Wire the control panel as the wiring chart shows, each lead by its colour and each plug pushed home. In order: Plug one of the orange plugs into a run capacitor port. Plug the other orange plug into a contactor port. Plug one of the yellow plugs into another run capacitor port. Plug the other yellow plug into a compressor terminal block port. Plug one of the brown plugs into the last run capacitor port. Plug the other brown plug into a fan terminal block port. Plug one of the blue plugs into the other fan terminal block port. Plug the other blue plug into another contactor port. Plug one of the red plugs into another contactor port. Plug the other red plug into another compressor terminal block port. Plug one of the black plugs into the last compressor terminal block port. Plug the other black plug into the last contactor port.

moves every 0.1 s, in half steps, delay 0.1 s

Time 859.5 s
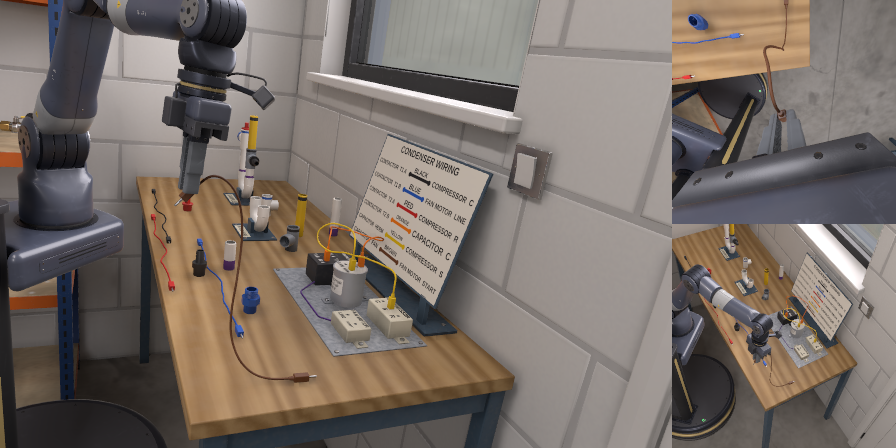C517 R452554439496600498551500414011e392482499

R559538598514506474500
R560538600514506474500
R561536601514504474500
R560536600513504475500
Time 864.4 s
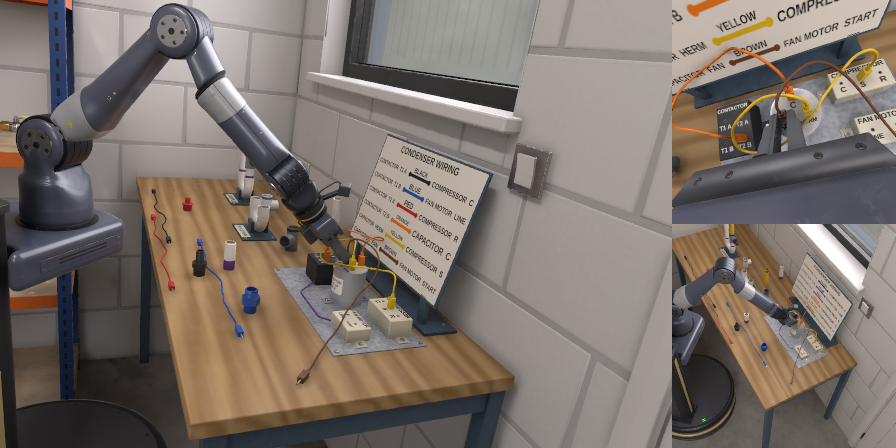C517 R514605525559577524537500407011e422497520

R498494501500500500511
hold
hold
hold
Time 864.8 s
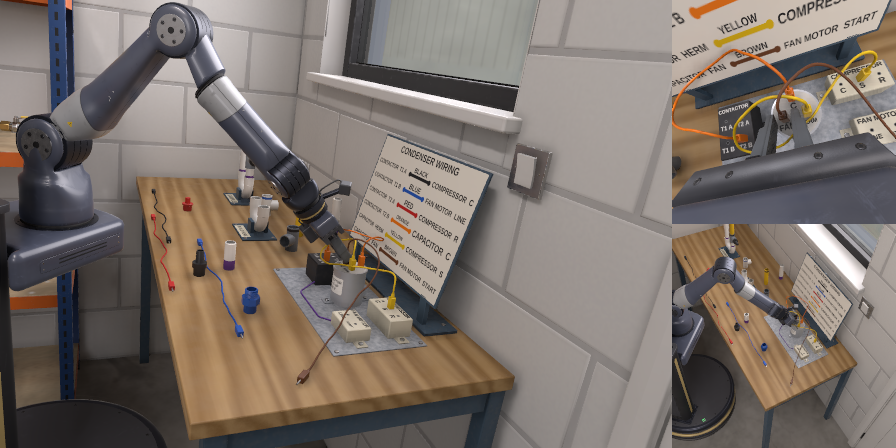C517 R514604525559577524537500407022e422497520

R494496499
R489486498
R482476490
R476468482
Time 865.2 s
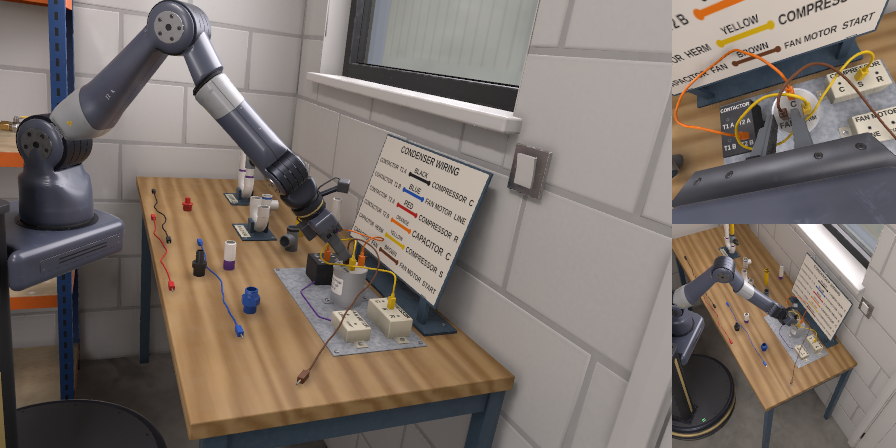C517 R512603524559577524537500407022e421496520

R474468467
R473476448499498503500
R478486440497494509503
R482494440490490518500
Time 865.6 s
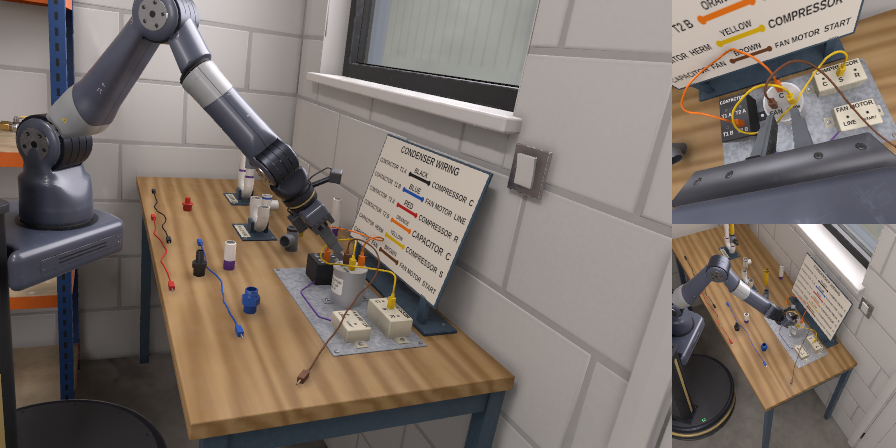C517 R507597514557579524539500408025e414491516

R486504442485484529500
R489510438482480535500
R489512436479480537505
R490512433475478538500
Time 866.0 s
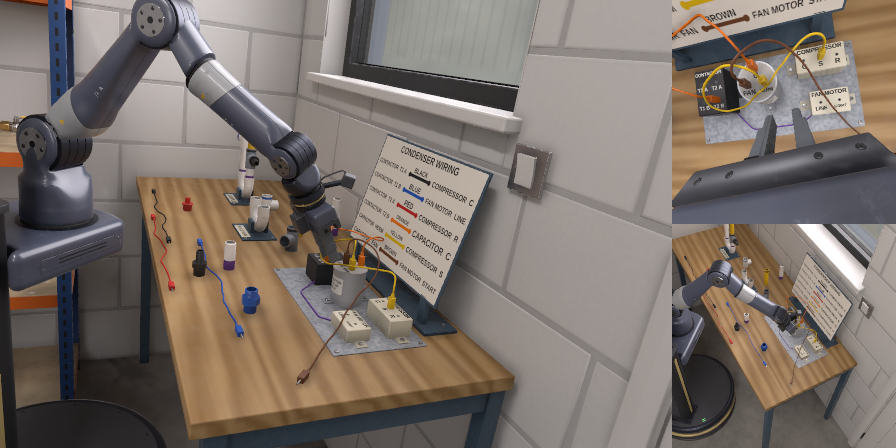C517 R504598501533592520552500414030e418496511

R490514430473478539503
R490516430472478537500
R489514431469478537500
R488514434468476535500
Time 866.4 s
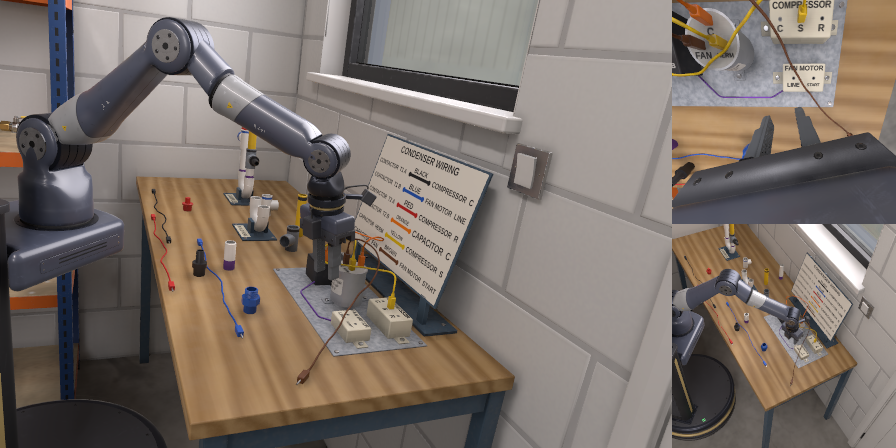C517 R502601487507600506564500423033e425504508

R491514434467476533505
R491514434466478532500
R489514436465478530500
R488516434464476528500
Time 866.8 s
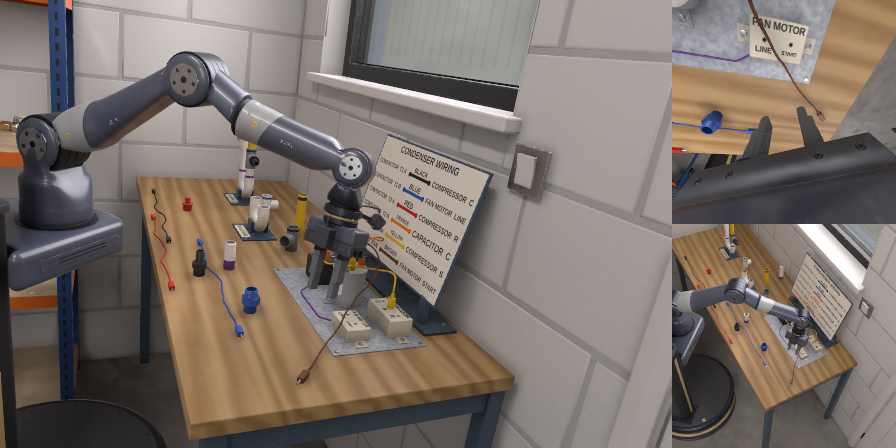C517 R501604473483597481576500435038e433517507

R490516433461476525500
R491516434460476523500
R491516434460478523500
R491520434459478522500
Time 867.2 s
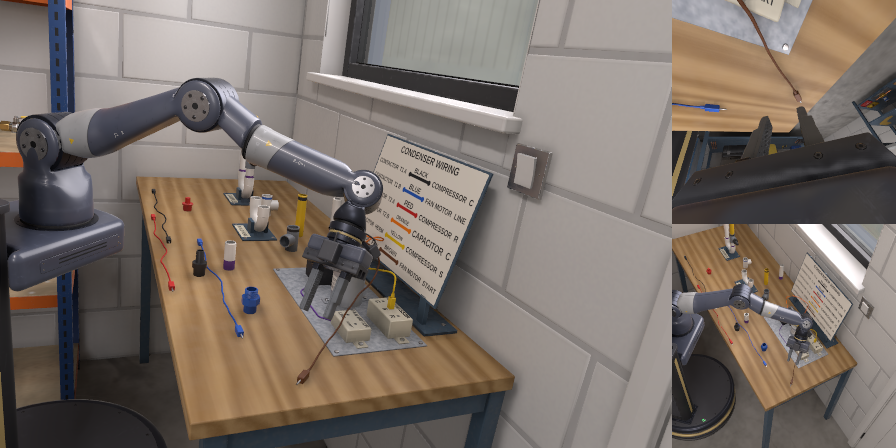C517 R498608456471580448587500451038e439531508

R490526437463480517500
R492530443474486512500
R493534457485492507500
R495536474494496502500
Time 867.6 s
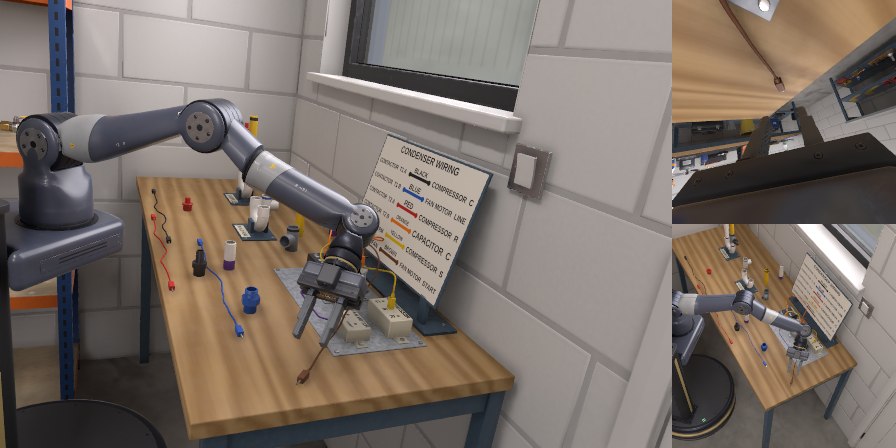C517 R497614445470566431592500461038e441537507

R497530488497498499500
R498520497
R498510501
hold
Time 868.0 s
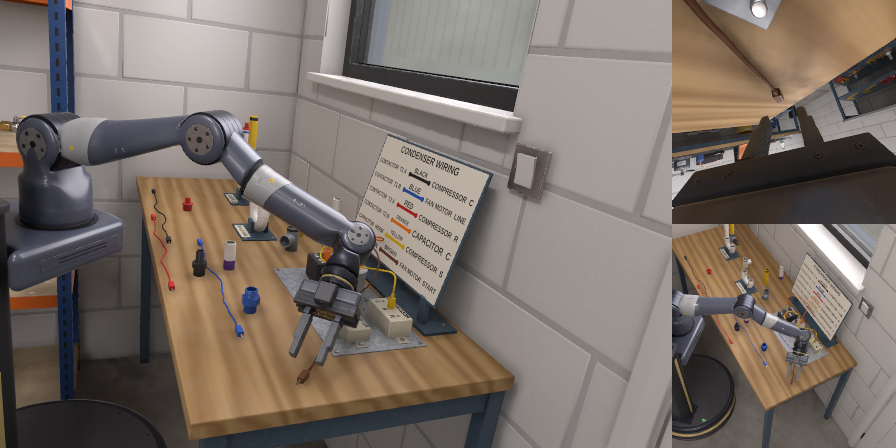C517 R497620442471564429592500462038e442543506

hold
R499506503500500500495
R499516503500498500485
R500526504
R500528504500498500500
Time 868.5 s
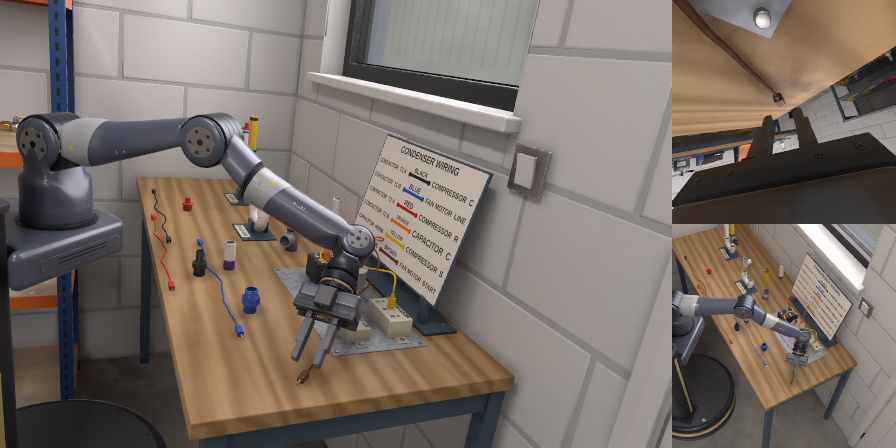C517 R497622442471564429593500462024e442544506

R498522504
R498510501500500500477
R498504501
hold
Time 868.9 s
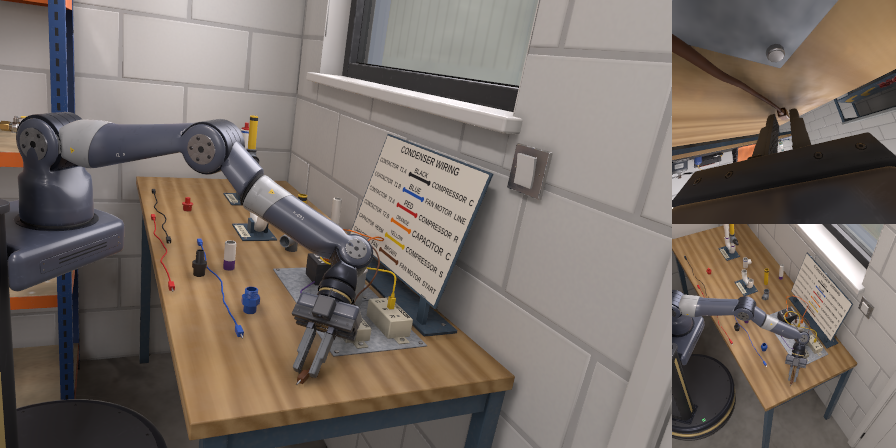C517 R497626443471564429593500463014e442547506

hold
R498498501
R498488501
R498474501502500499500
R500456507507504496500
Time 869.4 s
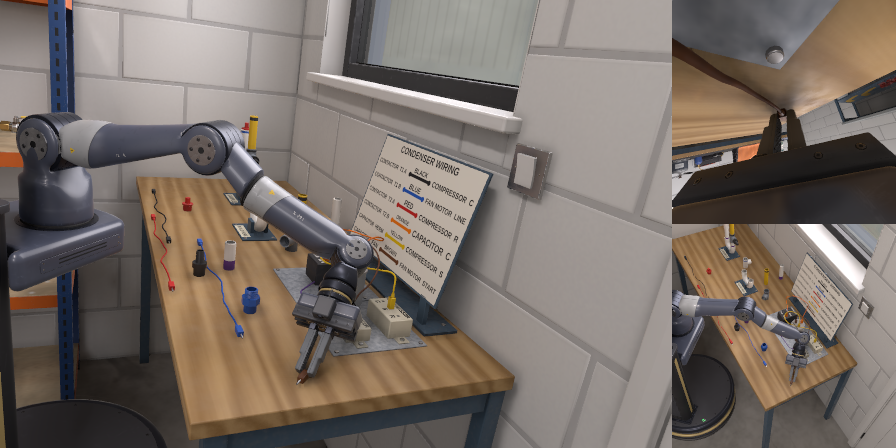C517 R497625443471564429593500463011e442545506

R504446514516508492500
R511454524527514487500
R515466531537520483500
R516474535539524479500
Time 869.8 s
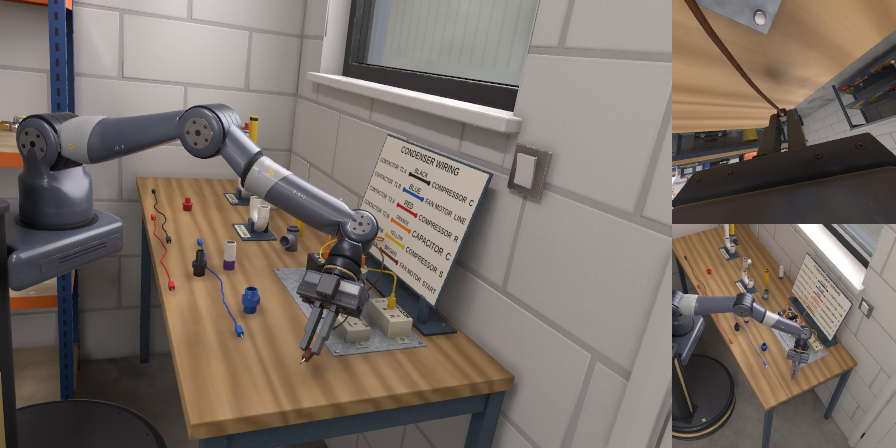C517 R499616447471576442590500456011e440539504

R516476535541524476500
R517478537540524474500
R517478537538524473500
R517480537535522470500
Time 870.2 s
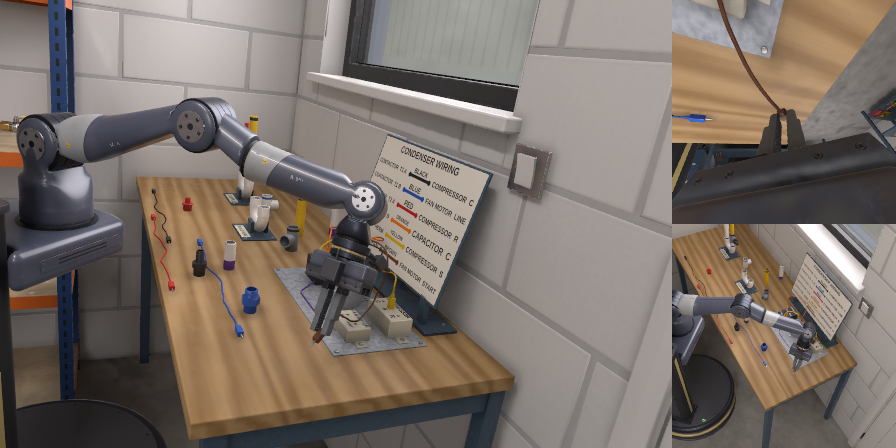C517 R503611454479594472580500440011e438534500

R516480535534522468500
R515478538534524468500
R517480537533524467500
R517480537532522465500
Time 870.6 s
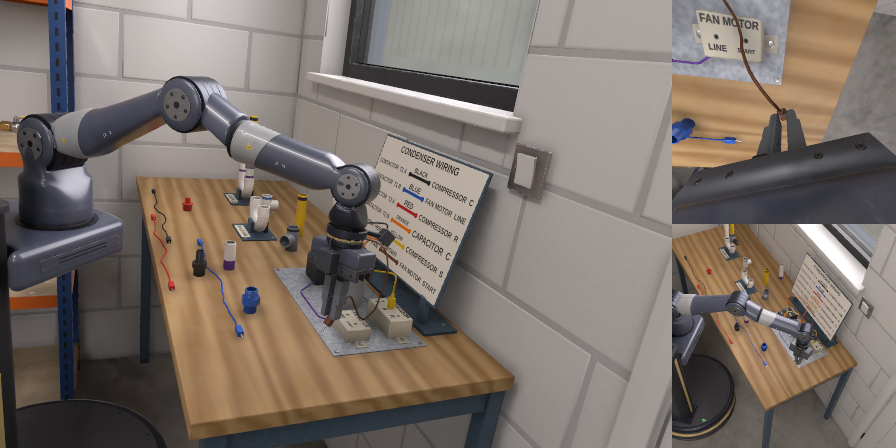C517 R506607461496600495570500428011e434526497

R517480537529522464500
R519480540528522463500
R519482540527522461500
R518484539524524460500
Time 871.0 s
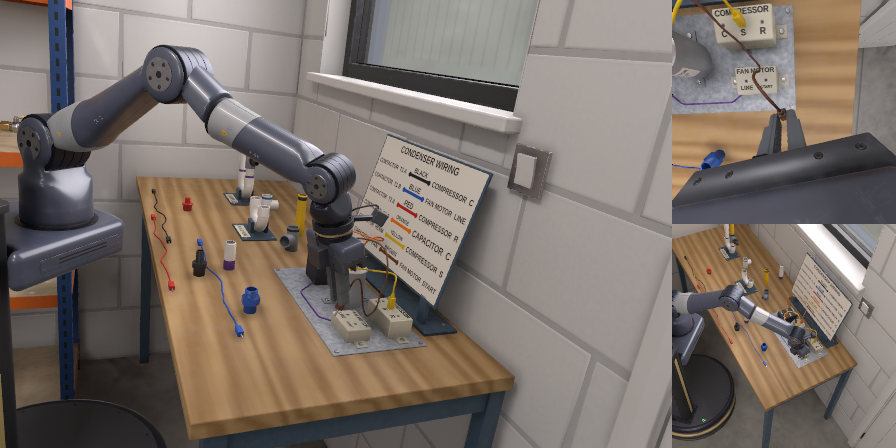C517 R511603470527594518554500416011e425511495

R519484537522522460500
R523490540518518465500
R525500539514516470500
R521518529508510483500
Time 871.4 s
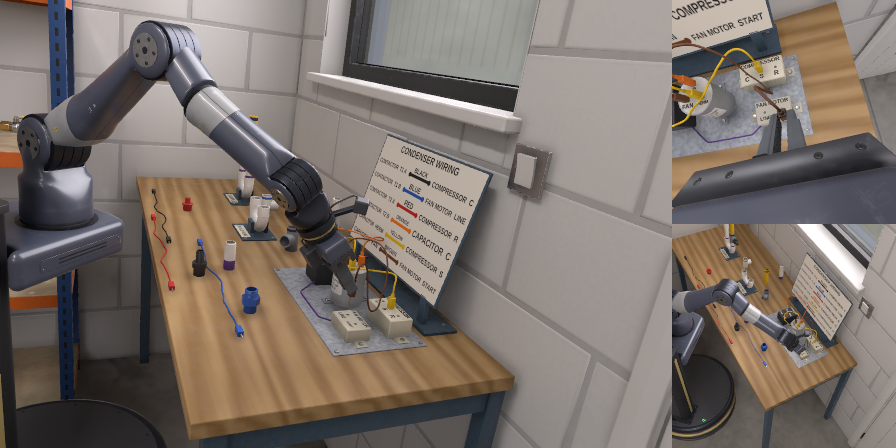C517 R515601477553582524542500409011e421506497

R515534516
R510540508
R505538504
R501526502
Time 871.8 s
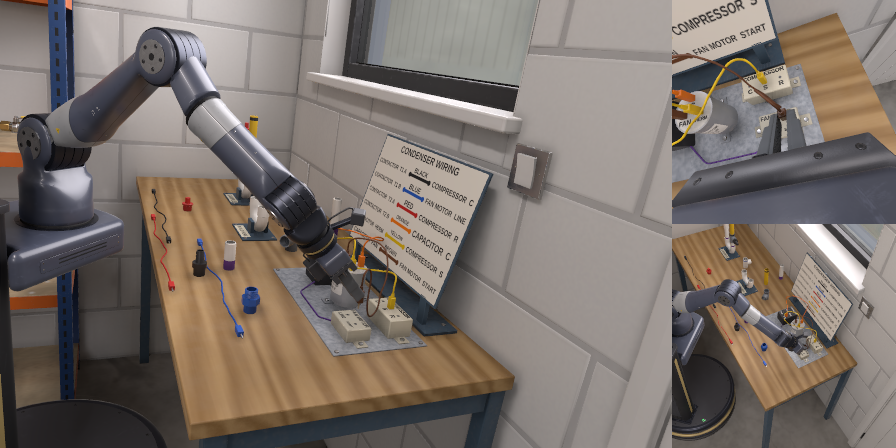C517 R519607481559577524537500407011e424509497

R498516501
hold
R498500501
hold
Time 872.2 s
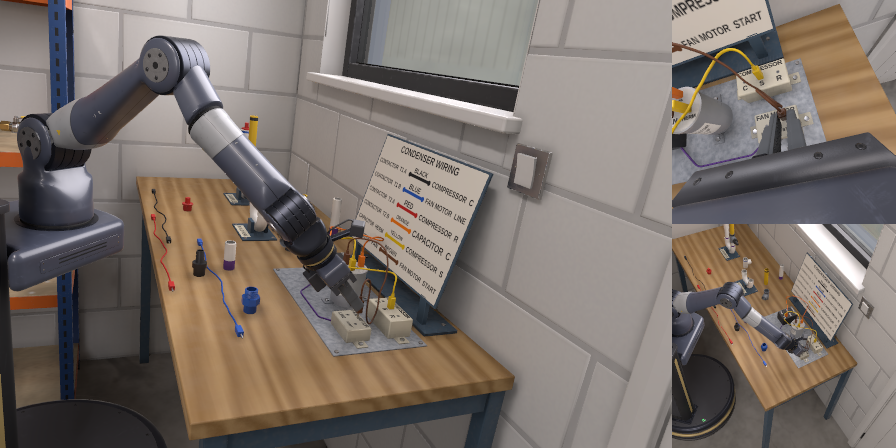C517 R519612481560577524537500407011e426512496

hold
R498504501
R498510501
R498514501
R497516502
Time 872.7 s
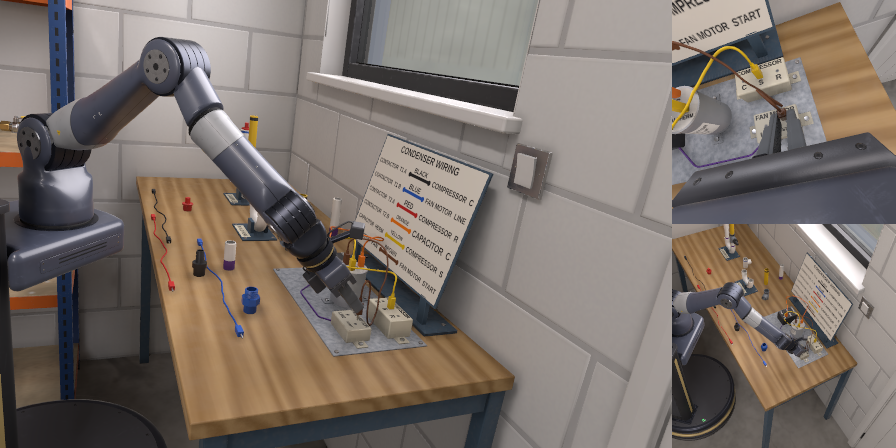C517 R519613481559577524537500407011e426513496

R497514502
R498512501
R499514503
hold
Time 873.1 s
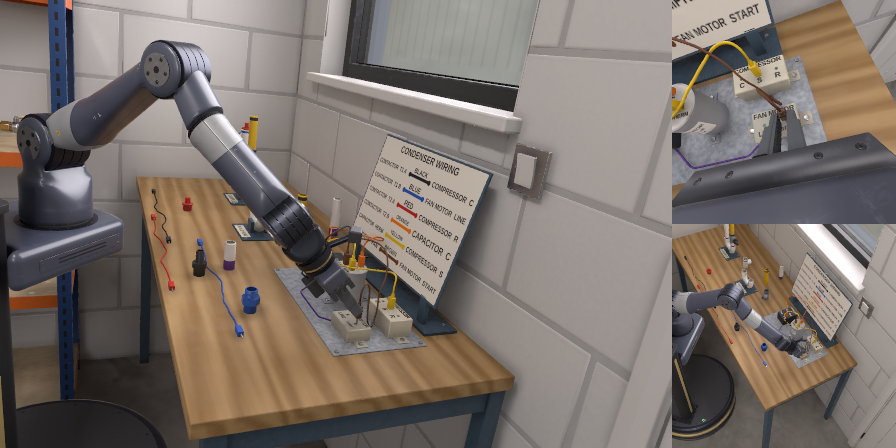C517 R519614481560576525537500407011e427514496

hold
R499508503
R498504501
R497500502
R494498502498500501500
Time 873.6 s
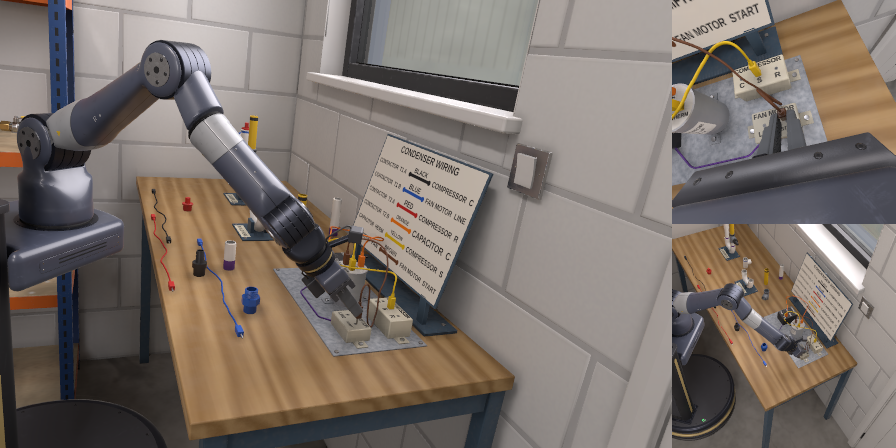C517 R519614481560576524537500407011e426514496

R494502502
R496506500
R497508499
R496508500
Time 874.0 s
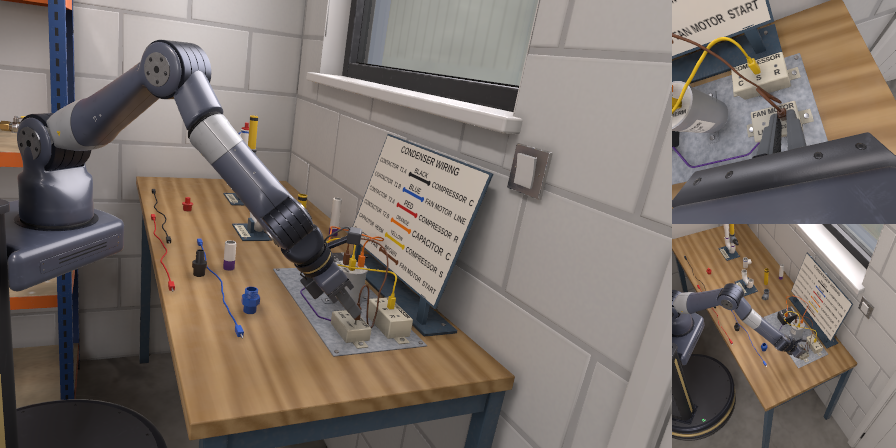C517 R518615481560576524537500407011e426513496

hold
hold
hold
R498510501
R498516501
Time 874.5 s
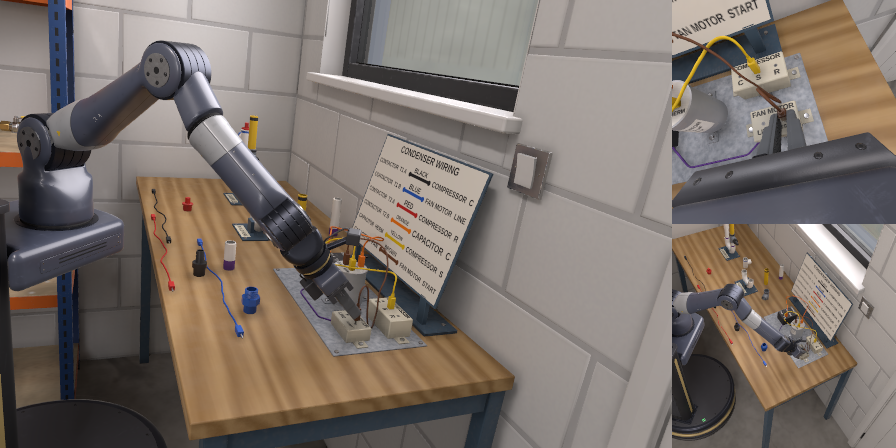C517 R518615481560576524537500407011e426514496

R498522501498500504500
R498528501
R498530501499502506500
R498528501
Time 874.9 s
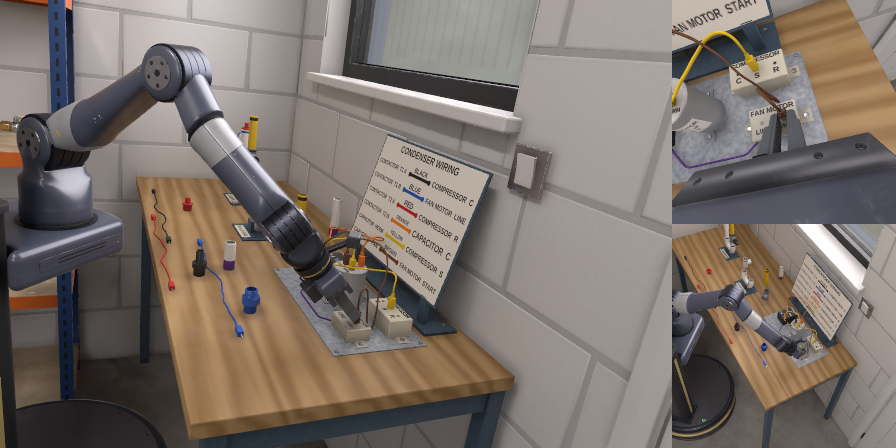C517 R518618481560576524538500407011e427516495

R498526501
hold
R498520501
R498512501
R498504501
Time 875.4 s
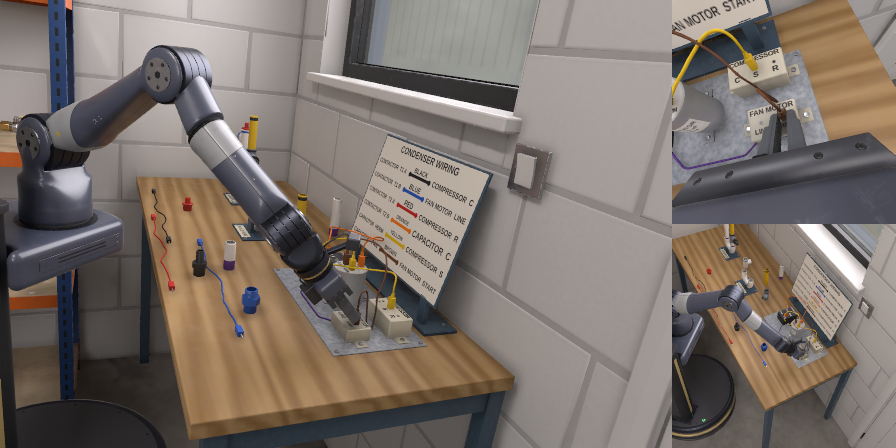C517 R518618481560576524537500407011e427516495

R498498501
R498496501
R498496501498500501500
hold
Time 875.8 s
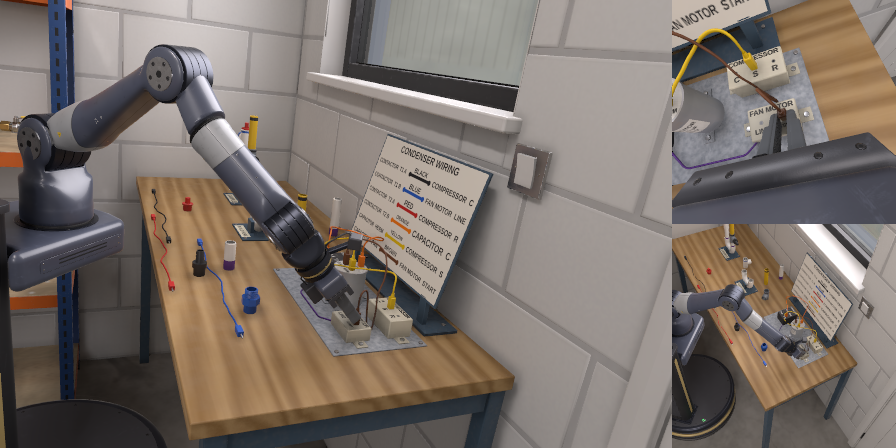C517 R518618481559578524537500407011e427515496

hold
R498496501500500500511
hold
hold
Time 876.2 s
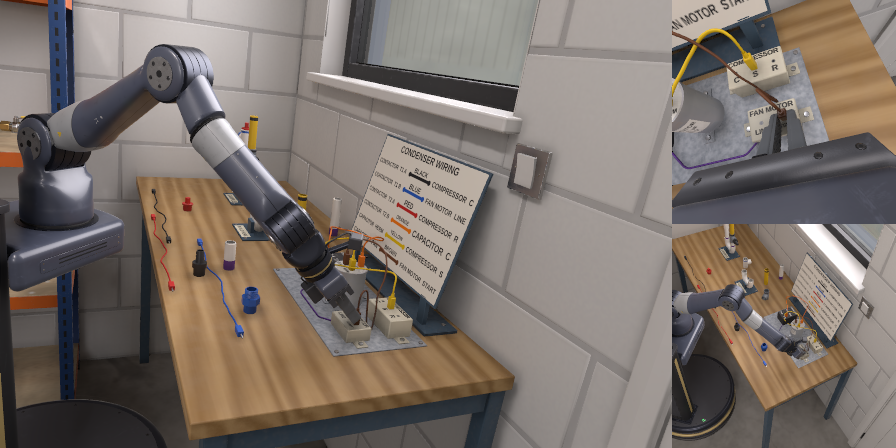C517 R518618481558578524537500407016e427515496

hold
R494496499
R489486498
R480474494
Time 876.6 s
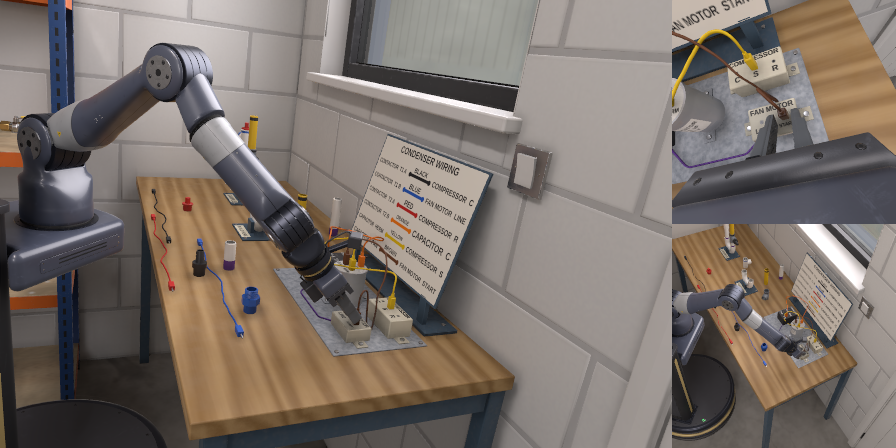C517 R518617481558578523537500407022e427515496

R468464492
R456464491498496504500
R447472492495490508500
R446482494493480512503
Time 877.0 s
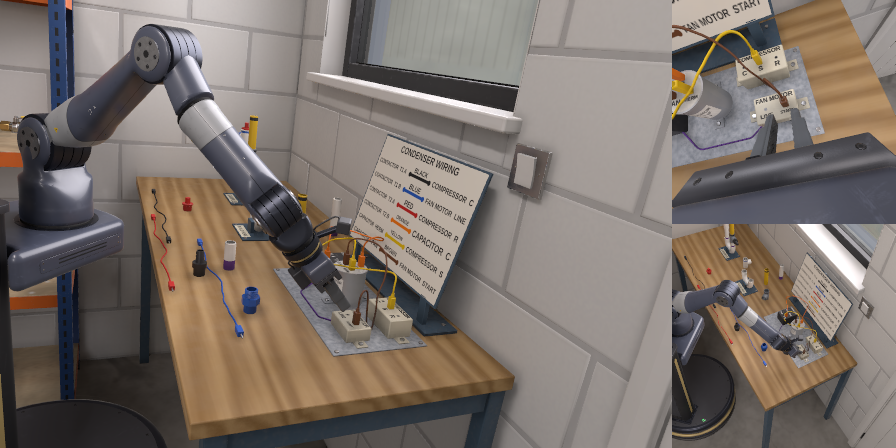C517 R510610479557579524539500408022e422508496

R455490496489468519500
R462496496484460527503
R466500496481458526500
R466500496480458525500
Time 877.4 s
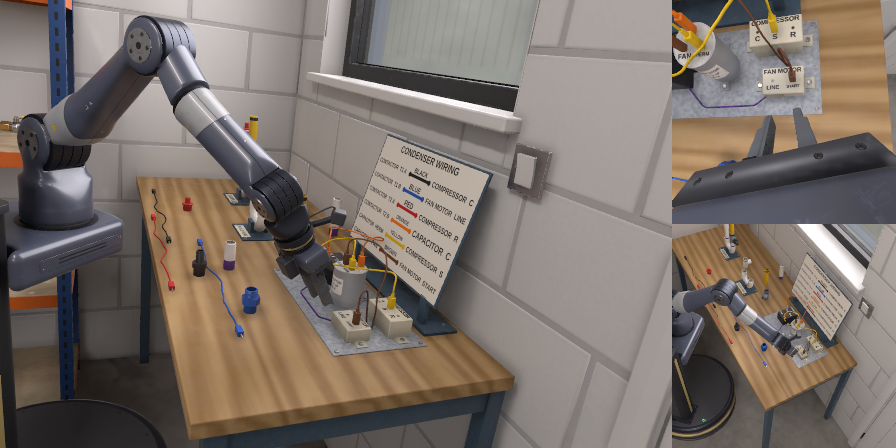C517 R501608478537589528560499420028e419505495

R465500497478460524500
R466500498475458521504
R467502497475458516500
R466502498473458517503
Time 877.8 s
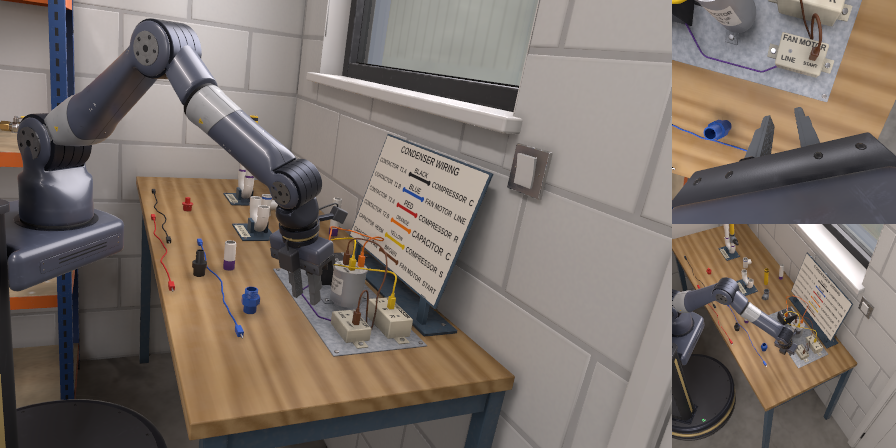C517 R493609476512598518585499447032e422505498

R466502498472460516500
R466502498470458512500
R466504498470458510500
R466504498468458506504
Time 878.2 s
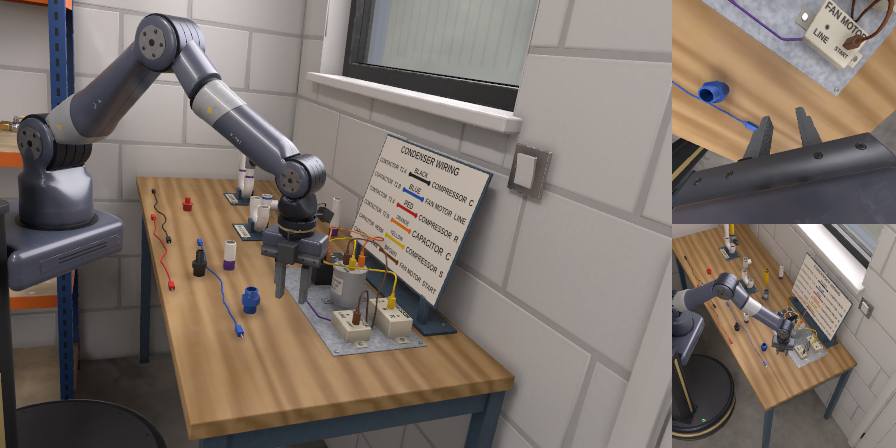C517 R486609476501600502596500472035e422503502

R466504498467458505500
R466502498468458502500
R467504497469460501500
R465504497467458497500
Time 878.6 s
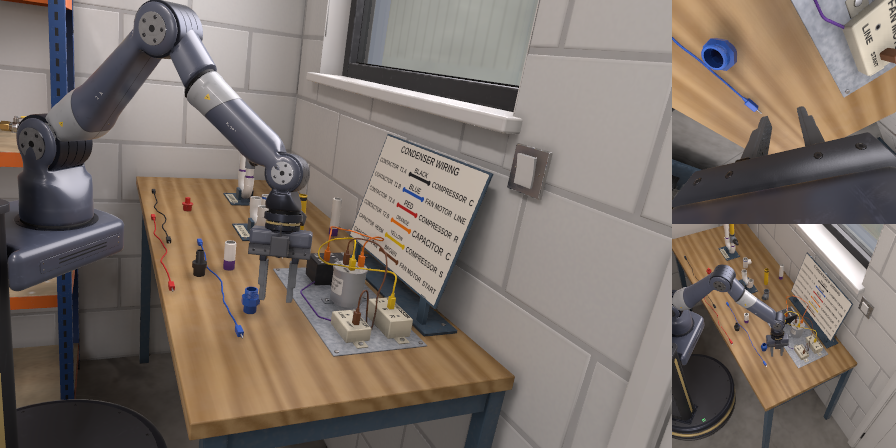C517 R478611475502597476600500508039e418496510

R466504496468460495500
R468504499471462492500
R470506498474464493500
R475506497478470493500
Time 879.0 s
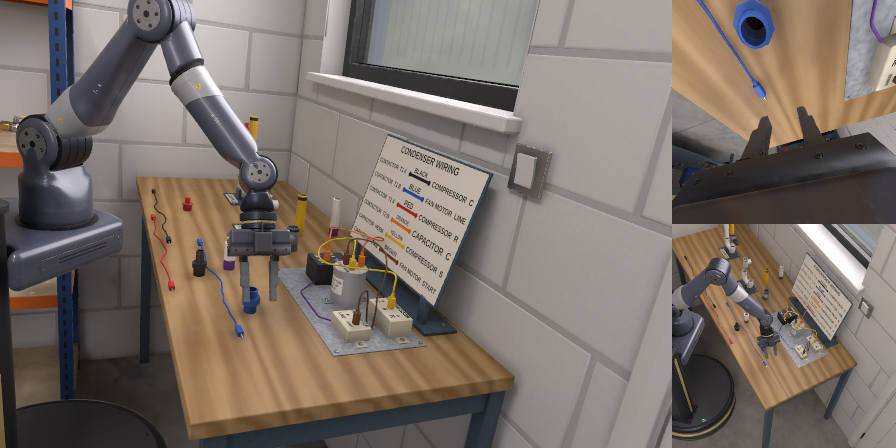C517 R472612474515590460594499533039e414492513

R479506497480474491500
R480510499484478494500
R480514499488482493500
R482522498492488495500
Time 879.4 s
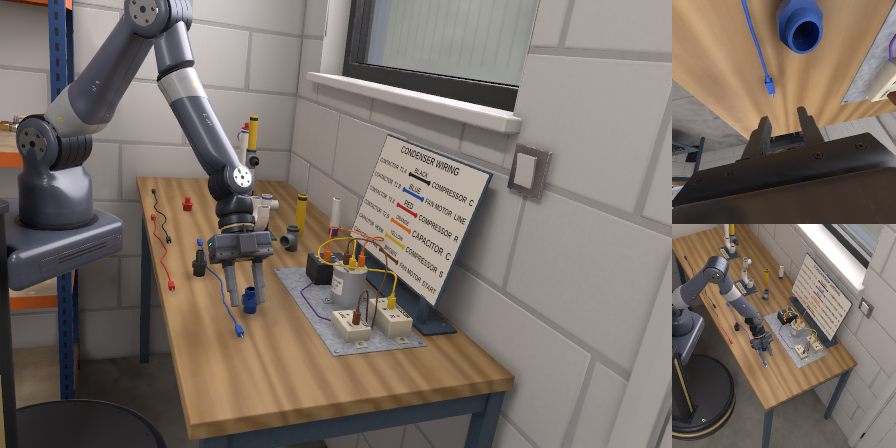C517 R468614474528583452586500550039e413490514

R486530500
R493530500
R497520499
R497512499
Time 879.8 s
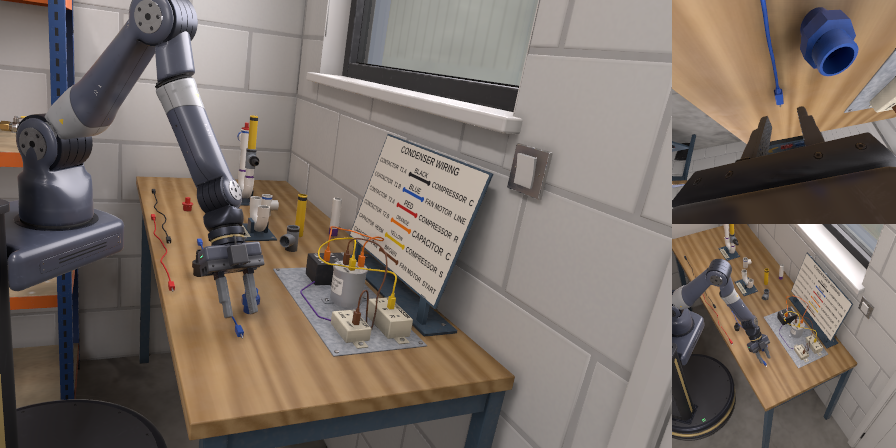C517 R465620474531582452584500554039e416493512

hold
hold
hold
R500506500500502500495
R498516501500504500487
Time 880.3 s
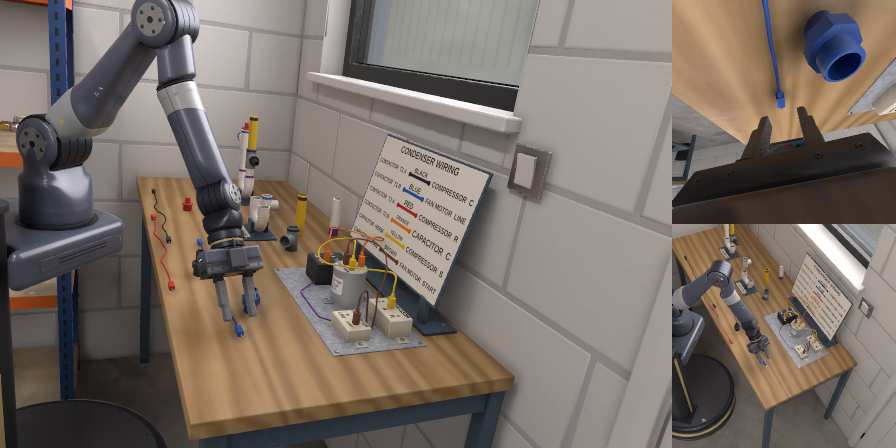C517 R465621474530582451585500553034e417494512

R498526504500506500500
R498528504500508500500
R498522501
R500512500500502500474
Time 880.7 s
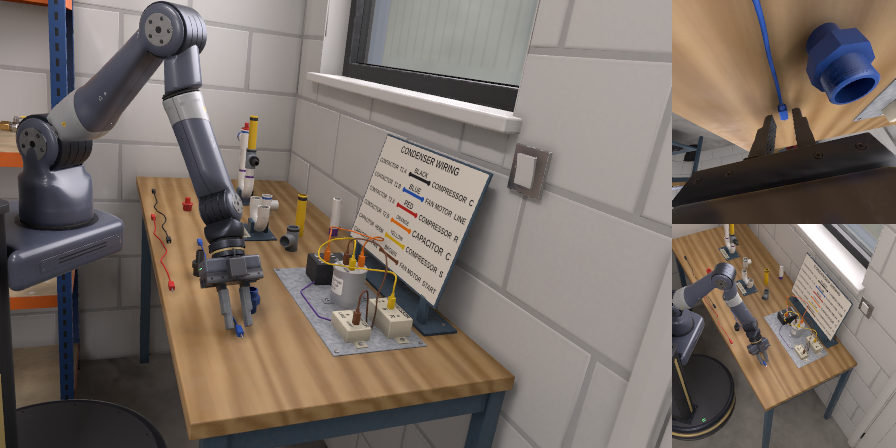C517 R465626474528582450587500549026e420498512

R500504500
hold
R498500501
R498498501
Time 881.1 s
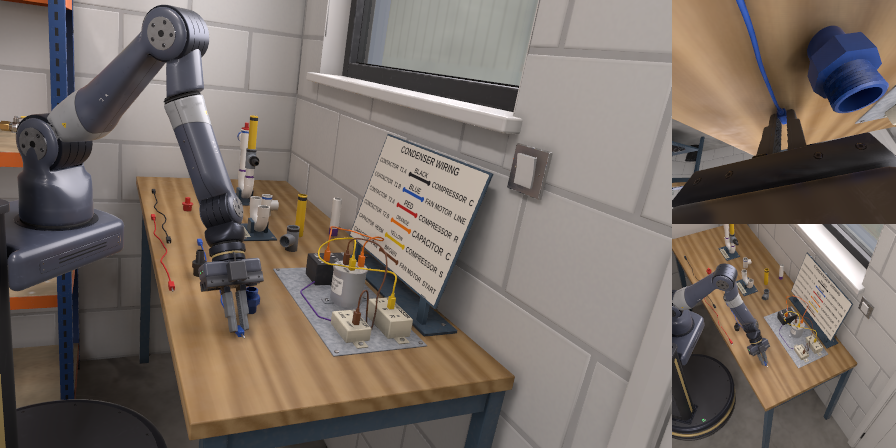C517 R465627474528582450587500549011e421499512

R498488501
R498472501
R498450501
R499432498502502499500
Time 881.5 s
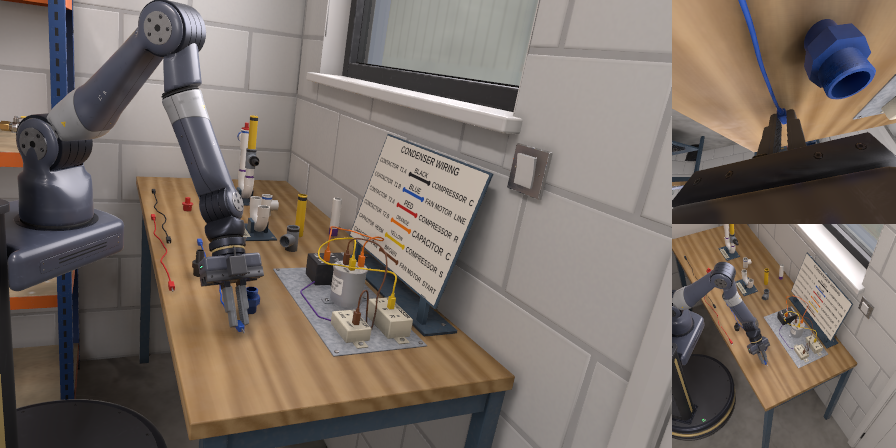C517 R465623474528582450587500549011e420497512

R498422497503504501500
R497422495505506504500
R497422495506508506500
R500420496508512505500
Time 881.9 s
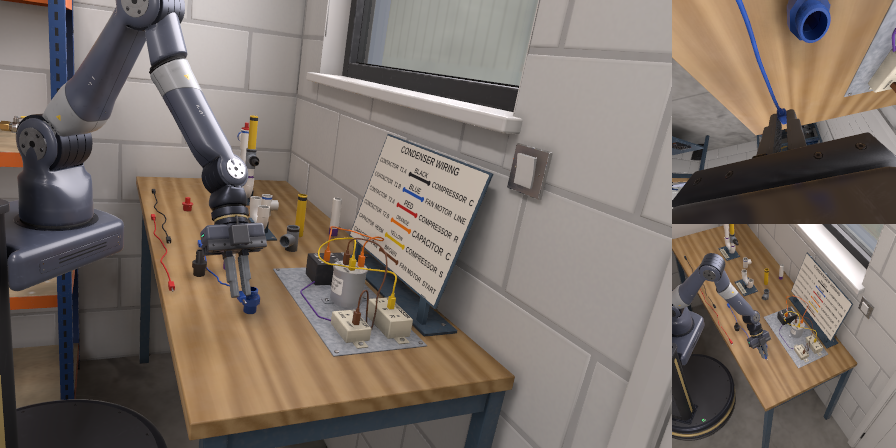C517 R464605473524584452589500545011e406484515

R498416497512516504500
R497406495516518506500
R497396495520520509500
R497388495523524509500
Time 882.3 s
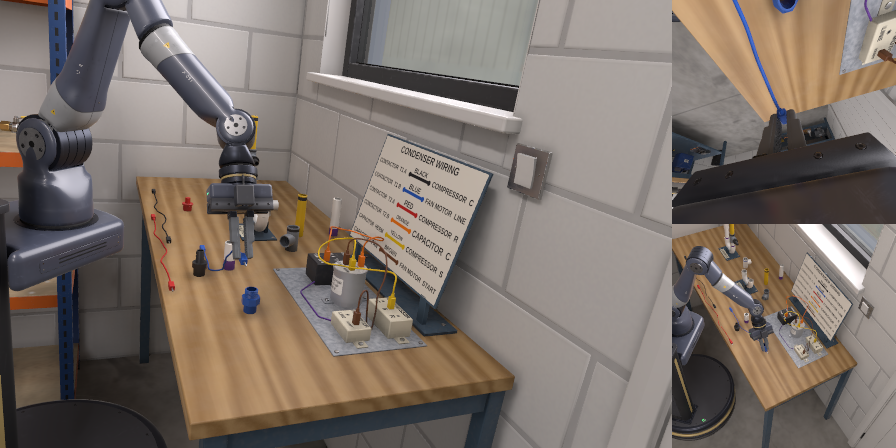C517 R464585472515590459594500533011e394477518

R497382495523526506500
R497382495523526506500
R497380495524526504500
R497384495524526504500
